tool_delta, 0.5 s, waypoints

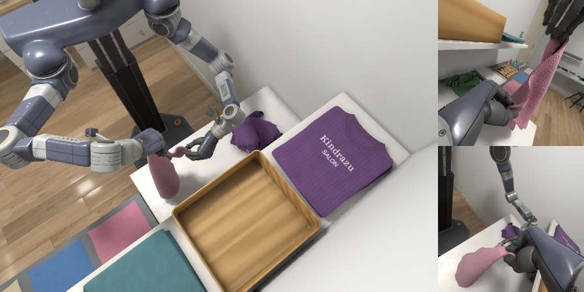R -215 798 307, -1 100 -2, 58 2 82, 0, tips 17 40 124, 22 51 126, 4 47 126, -12 47 122, -28 49 109. L -132 977 369, -83 55 4, 5 1 100, 0, tips 16 -38 125, 22 -51 126, 5 -49 126, -12 -47 122, -27 -49 110. Base. Camera 1286, 0 93 37, 100 0 0

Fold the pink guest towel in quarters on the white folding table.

R489489502495499533500t505542474i496473486m501487493r500500500l500500500 L503508478507487497500t502476490i498514494m500508496r500500500l500500500
